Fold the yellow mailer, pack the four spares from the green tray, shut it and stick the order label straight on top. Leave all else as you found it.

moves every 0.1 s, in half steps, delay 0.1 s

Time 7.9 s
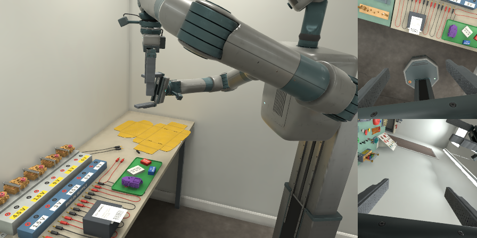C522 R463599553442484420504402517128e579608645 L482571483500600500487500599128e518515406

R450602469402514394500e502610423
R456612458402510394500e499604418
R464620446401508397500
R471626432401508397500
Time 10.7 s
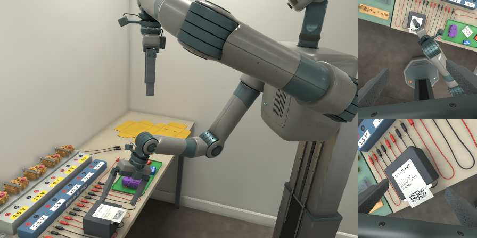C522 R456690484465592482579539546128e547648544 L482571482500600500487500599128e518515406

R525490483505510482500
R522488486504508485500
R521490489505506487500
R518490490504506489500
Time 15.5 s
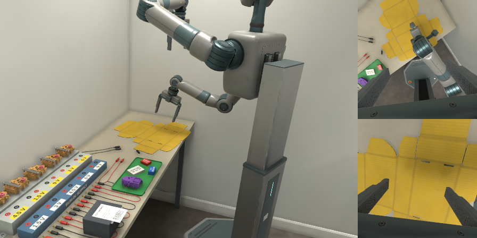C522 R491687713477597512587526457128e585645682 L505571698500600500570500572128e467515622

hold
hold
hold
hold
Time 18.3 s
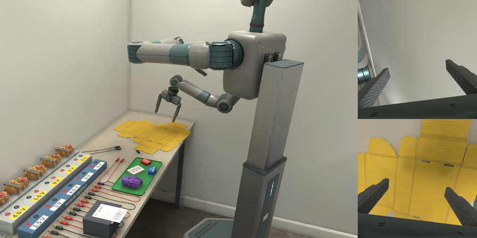C522 R491687712477597512587526457128e585645682 L553599721573547549478448583128e457570617

L544472507496464421500
L532466504495466417500
L517462499494466415500
L499460494493464414500
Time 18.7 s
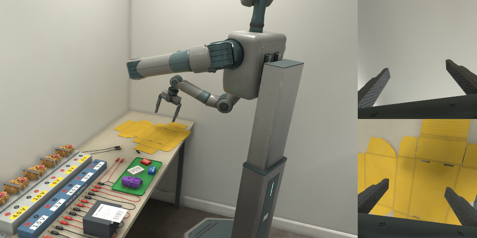C522 R491687712477597512587526457128e585645682 L559594722576512564441471576128e458589610

L484460487494464411500
L467462479493466409500e537624434
L453466472494466407500e545634428
L437470464494468407500e548622425
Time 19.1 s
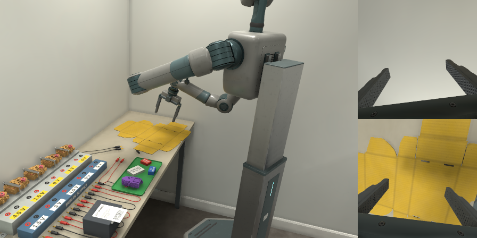C522 R491687712477597512587526457128e585645682 L553588719558479578422511561128e462606600

L426478456496468406500e552612423
L410488449498468405500e553602420
L401500438499468407500e553592420
L394514431501466408500e553582420
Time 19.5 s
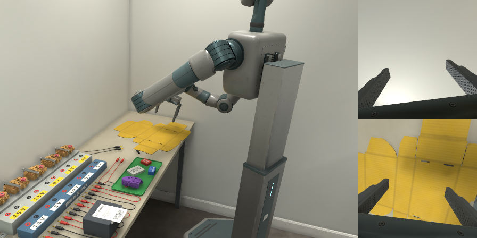C522 R491687712477597512587526457128e585645682 L539586711524458587431555546128e470623586

L389526420502466410500e555574420
L389538409506464413500e556568419
L391548399506464414500e556562419
L394560391508462418500e557554421
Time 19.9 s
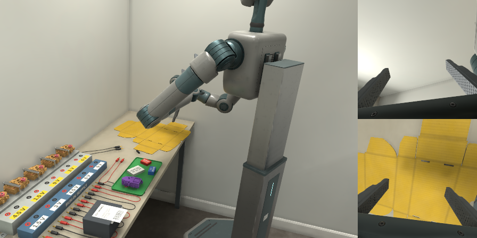C522 R491687712477597512587526457128e585645682 L520592696483454587460584536128e479635572

L403582392506464419500e555548426
L428628415495468417500e554540444
L469674454478480420500e545532472
L508702488465490428500e533522501
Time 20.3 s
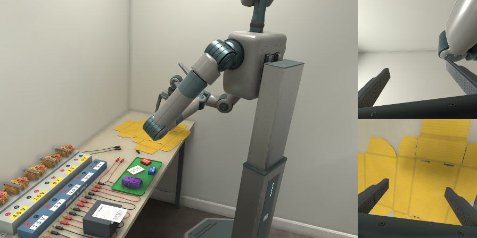C522 R491687712477597512587526457128e585645682 L506611681449473582498595530128e488642561

L536708502458498438500e524518516
L549700496456498445500e518514523
L554688483454498450500e516512521
L556674469457496456500e515508520
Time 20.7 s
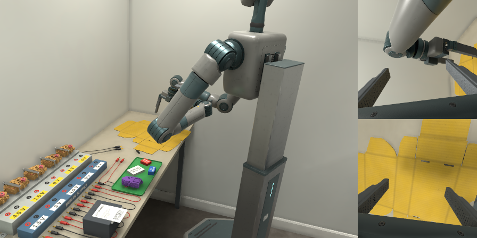C522 R491687712477597512587526457128e585645682 L512646680445512583532595508128e492645564

L557662460456496460500e512508517
L555648452459494466500e512506517
L552634449460494469500e509506516
L550618445463494475500e509504516
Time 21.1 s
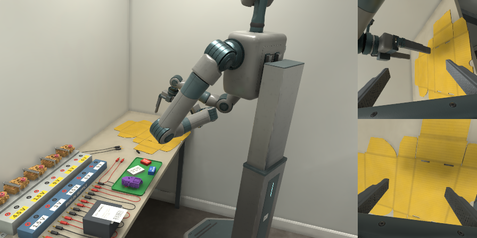C522 R491687712477597512587526457128e585645682 L522673673448542574552585487128e494646566

L545604443466494478500e507504512
L541588443469494483500e507504510
L535576445472494486500e507504510
L531564452476494489500e507504510
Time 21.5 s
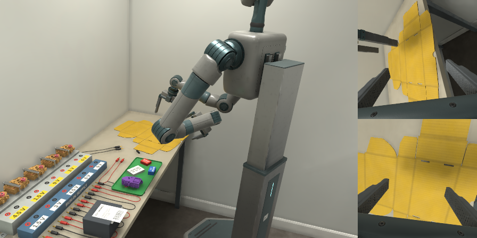C522 R491687712477597512587526457128e585645682 L529689664452561563561575475128e496647568

L527552458480496489500e504502509
L522540464483496492500e502502506
L516530471487498495500e500500504
L511520480489498496500e502500504
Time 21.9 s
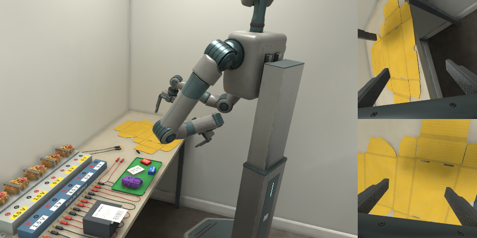C522 R491687712477597512587526457128e585645682 L532698657454569555566569469128e497647569

L508512488e499500503
hold
hold
hold
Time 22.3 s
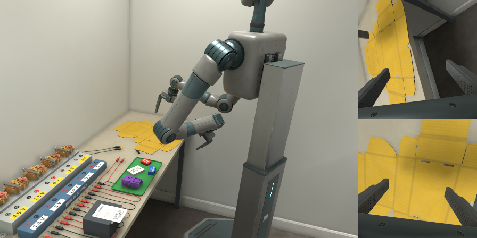C522 R491687712477597512587526457128e585645682 L533699656455572553567567467128e497648569

hold
hold
hold
L504496498
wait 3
R494534496494500487460 L499532498505500511460
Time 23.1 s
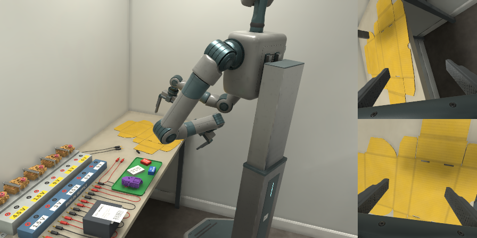C522 R491687712477597512587526457128e585645682 L533699656455572553567567467128e497648569

R486570493488500477460 L497566497509500520460
R481594491485500470460 L496592495514500527460e541520495
R481598491485500470460 L493592499515502529460e543520503
R486592493487500475460 L477570508512502523460
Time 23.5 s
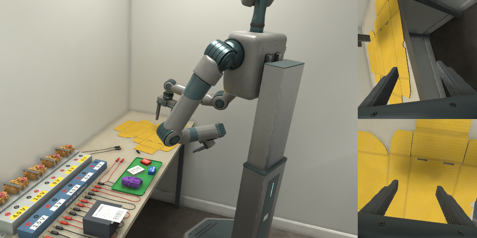C522 R488701711492600504589509456057e574638683 L532712655445561557557577472059e503651568

R492584492490500482460 L458542518507502517477
R500570496494500492460 L448514525
R503552497499500498482 L450498526
R504532498 L466494517500500500500
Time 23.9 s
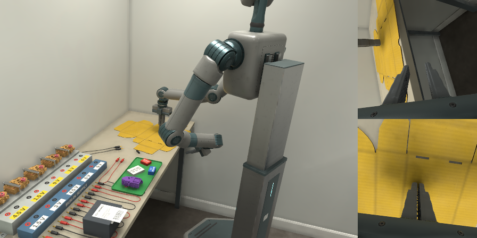C522 R486714711500600500590499456000e566631683 L524717659442555560551582474036e502650569

L484494509
hold
hold
hold
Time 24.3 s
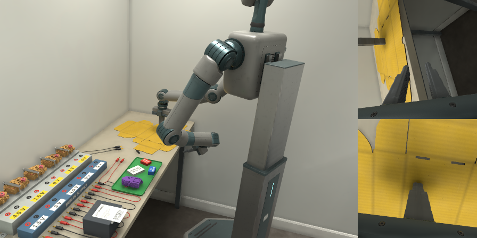C522 R486715711500600500590501456000e566632683 L522717660442555560551582474036e501649569

hold
R504512498
R506518498
R519520494
R538520488
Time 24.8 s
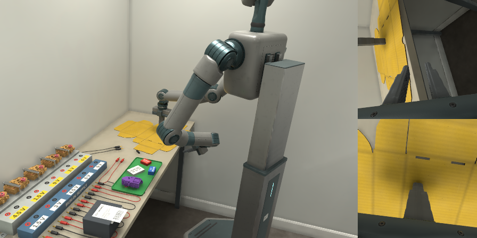C522 R486715711499600501590501456000e566632683 L522716660442555560551582474036e501649569

R556520482
R569520479
R574520479
R574520479498500494500
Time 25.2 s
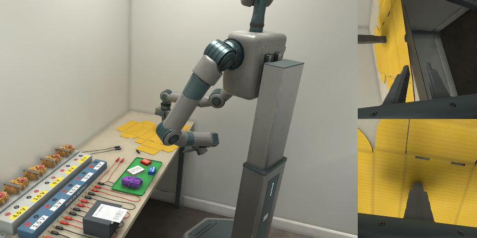C522 R493715708498600501590502456000e575640680 L522717660442555560551582474036e501649569

R573520482e558538492
R567520484e552532495
R553520486
hold
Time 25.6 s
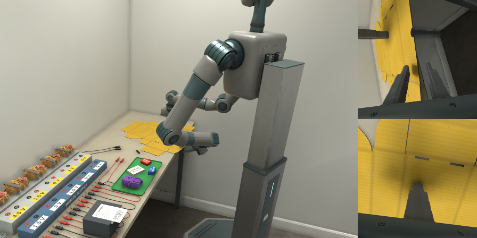C522 R502715706498600501590502456000e584646679 L522717660442555560551582474036e501650569

hold
hold
hold
L489496500500504500500
L480490500500508500500
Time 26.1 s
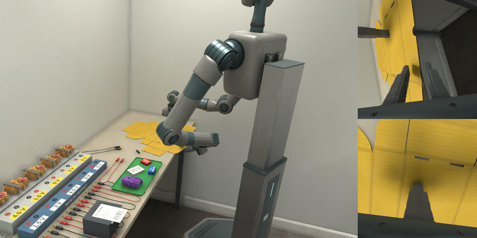C522 R502715706498600501590502456000e585646679 L522717660442555560551582474036e500649569

R518520497495500498500 L480480500e463480496
R516518497489500500500 L490470502498504494500
R516518497486500502500 L493460503491500484500
R516518497485500505500 L488456507484500472500
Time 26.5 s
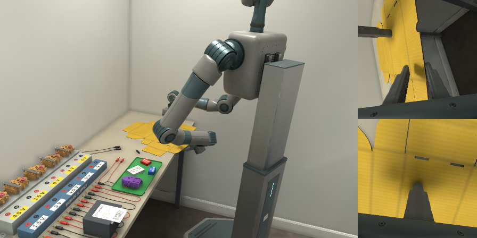C522 R503715706497600498590502456000e585646680 L519713660445557561552581472037e494646568

R516518497485500505500 L485460511478500464500
R515518495485500505500 L481466512476498460500e433452512
R515518495484500503500 L480476515475496463500e440454524
R515518495484500503500 L479484516471494464497
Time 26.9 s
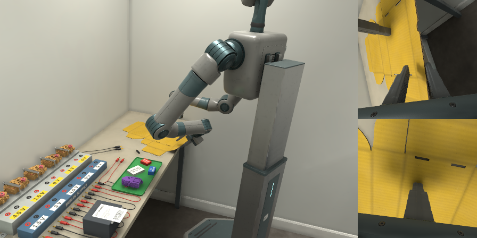C522 R502715706492599490590503456000e587646681 L517708661459575552568564463037e484639569

R515518495484500503500 L481492517469494468500
R515518495486500504500 L480498515467492469497
R515518495 L480506515465492469500
L481512512463492470493
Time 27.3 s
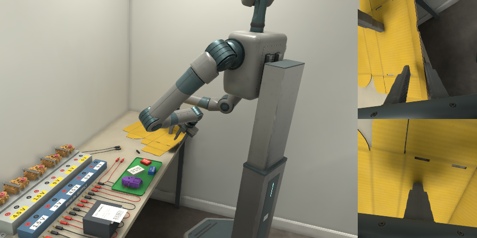C522 R502715706488598482590503456000e588647682 L514707662473590536580541456034e478633576

R515518495497500497500 L483520512463494470500
L483524512461494471492
L485530511461496471500
L489532509464496472493
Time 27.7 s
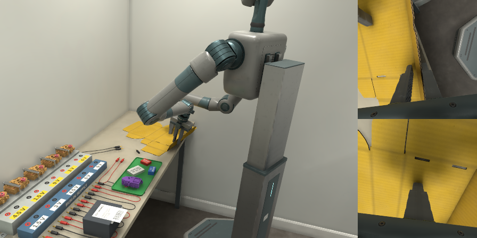C522 R503715706487597481590503456000e588647682 L512710663489598514586516452021e475629584

L490532511474498481500
hold
hold
R513514499 L501500502500498500486
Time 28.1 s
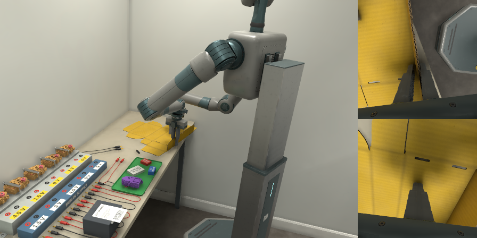C522 R503715706487597481590503456000e588647682 L510714665500600500588500452014e475628589

R506486513503504492500
R493456534509506490500
R478444566519500494500
R469448590523494499500
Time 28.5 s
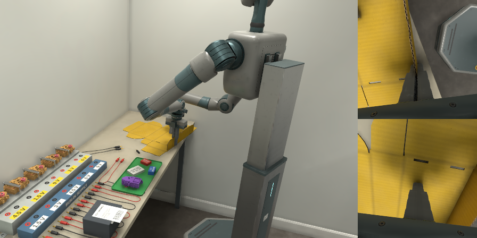C522 R502712709491598484589501454000e585644684 L510714665500600501588501452003e476628590

R472472606527488501500
R471482615528486503500
R472488617528484505500
R471488615530484504500
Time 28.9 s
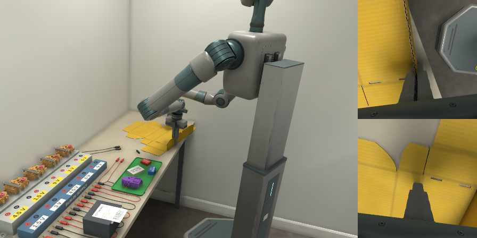C522 R496707727490600499592508461000e580638693 L510714665499600501588501452003e476628589

R471490615530484504500
R471490609528484503500
R481492578519488503500
R491494539510494502500
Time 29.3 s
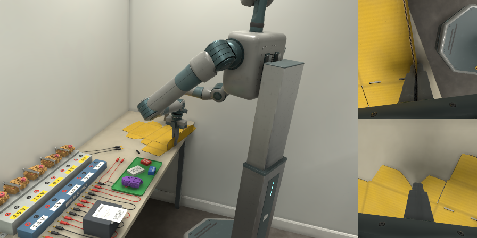C522 R491705746488598514595516472000e575630700 L510714665499600501588501452003e476628589

hold
hold
hold
L503500503499492498500
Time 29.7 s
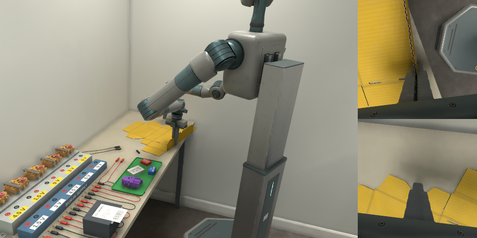C522 R490705749487598516595517474000e576630701 L510714665499600501588501452003e476628589

L505500507499484498500
L507500510499476498500
L507500510500476500500
L507500512500474500500
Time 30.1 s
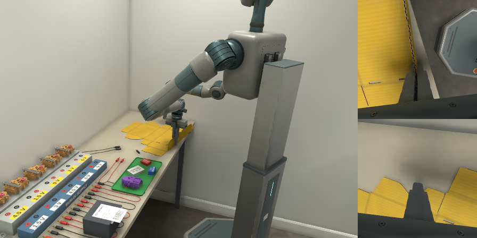C522 R490705749487598516595517474000e576630701 L510714666500600500592500460003e477629590

L509500511500476500500
hold
Le501498506
L502500499499496498500
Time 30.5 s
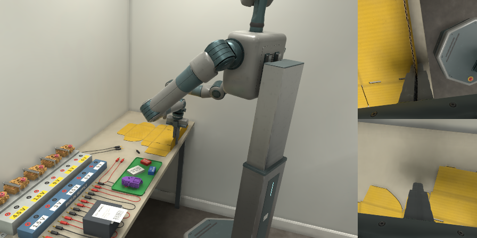C522 R490705749487598516595517474000e576630701 L511714668499600500596501472003e479631591

hold
hold
hold
R504512498 L501500497506500498500
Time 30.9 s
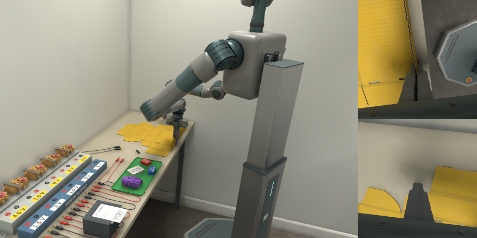C522 R490705749487598516595517474000e576630701 L511714668499600500596501473003e479630592

R504528498 L501498497509500496500
R506542498500502500500 L501496497513500494500
R504542494 L501496497513500494500
R501530487 L501498497511500495500
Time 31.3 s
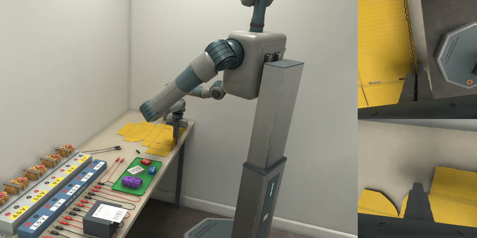C522 R490710749487598516595517473000e574630700 L511713668501600504596500472003e477630588

R497514477e496500495
R495498478 L502502499504500498500
R498488486 L502504499502500499500
R500484489496500502500 L503504501498500501500
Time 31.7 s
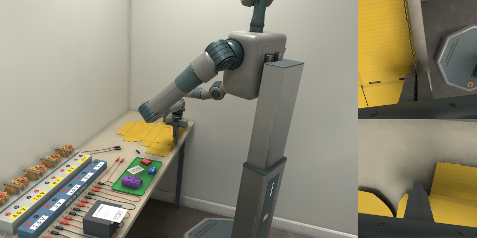C522 R490713746487598516595517473000e575631699 L511713668501600506596500472003e477630587

R499484487493500503500 L503504501496500500500
R498484481488498503500 L503504501494500501500
R496480476486498504500 L503502503492500501500
R491474458485498505500 L502502504
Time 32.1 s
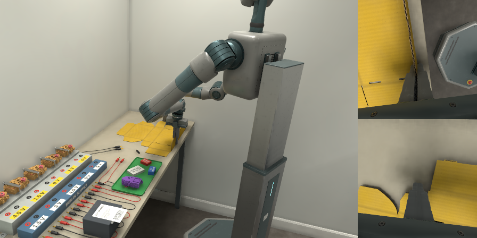C522 R489710745485598512595517472000e575631699 L511714668500600502596500473003e478630590

R486470443486498504500
R483476427490500502500
R480490413
R475502413
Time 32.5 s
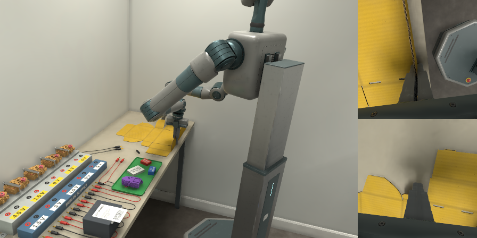C522 R487706736483598506594517472000e576633696 L512714668500600500596500473003e479630591

R476506419
R479520426
R482530434 L502500499
R487538451
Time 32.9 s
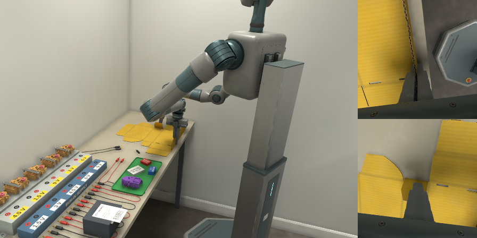C522 R483708722484599505594517471000e573636688 L511714668500600500596500473003e479630592

R492536466
R497524484
hold
hold
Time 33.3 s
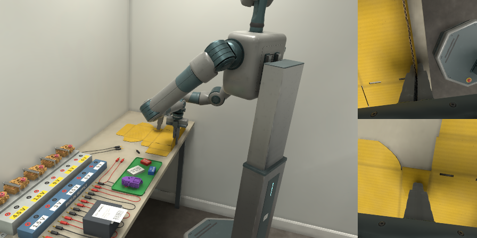C522 R481713717484599505594517471000e572636685 L511714668499600500596501473003e479630592

hold
R522476506499500503513
R544452511499500503526
R574430516502500504500e578542519
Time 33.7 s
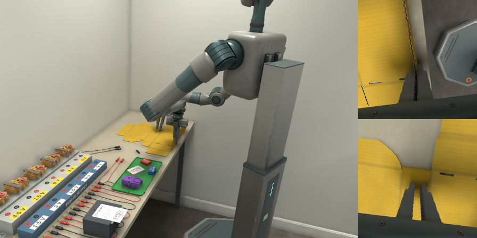C522 R483710717483598505594518471026e576638686 L511714668500600500596500473003e479630592

R594422516502500504513
R612430508
R623440501501500502512
R627448497
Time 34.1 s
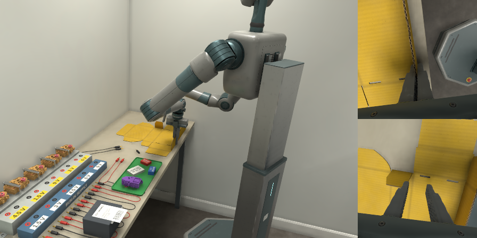C522 R500698719481598506594520472051e593647688 L511714668499600500596501473003e479630592

R629452496500500500505
R632464502
R635478509498500496500e608522512
R635496515498500494500
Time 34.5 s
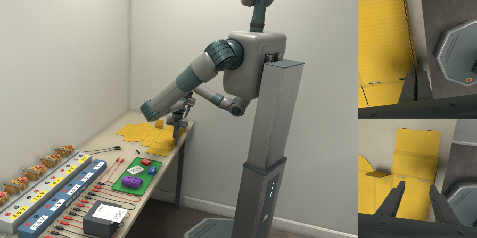C522 R522692719480598506594521472056e612653688 L511714668499600500596501473003e479630592

R631514520496500491500
R601550517493498479500
R564582512491500469500
R509602511491500469500
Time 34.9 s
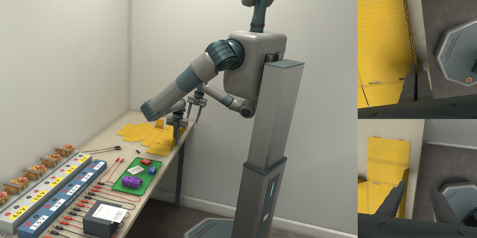C522 R541699723490599503595511472056e623654690 L512714668499600500596501473003e479630592

R464600513494500476500
R436568508
R428534494500500496497
R432512475500500500500
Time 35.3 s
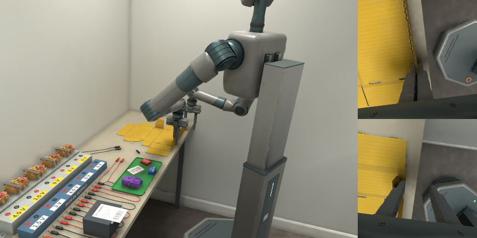C522 R532711724500600500596500471052e611651691 L511714668500600499596500473003e479630592

R440512456496500500488
R453510442490500502500e462496482
R468510427482500503486
R484510424476500506500
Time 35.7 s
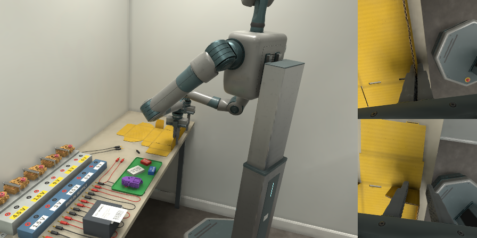C522 R523713716498600495596500471026e604651688 L511714668500600499596500473003e479630592

R491500423471500508495
R493498429467500510500
R490498432465500511500
R486498432467500510500
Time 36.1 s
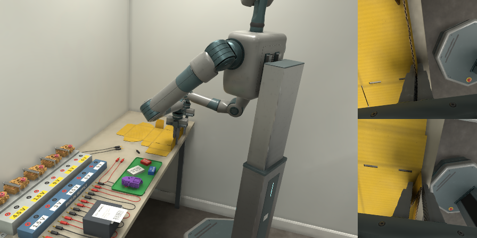C522 R522713704493597477596500471021e603652683 L511714668499600500596501473003e479630592

R484498433471500508500
R484498433475500509500
R483500435479500507500
R488500453
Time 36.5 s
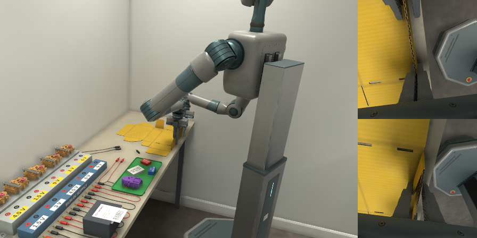C522 R519713693489592462596500471021e602653679 L511714668499600500596500472003e479630592

hold
R499498494498500501500
R502498499498500501479
hold
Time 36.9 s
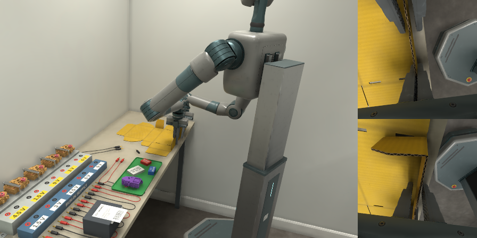C522 R518713690488591459596500471006e602653678 L511714668499600500596500473002e479630592

R502498499500500500500
hold
hold
hold
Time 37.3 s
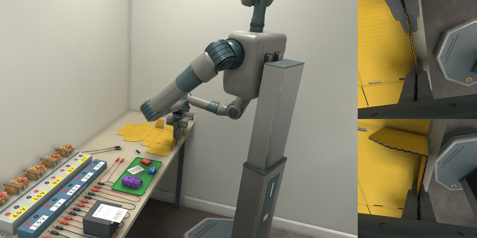C522 R518713690488591459596500472003e602653678 L511714668500600500596500472002e479630592

hold
hold
L494498502502500499527
L483492501502502499540
L457472486500502500540
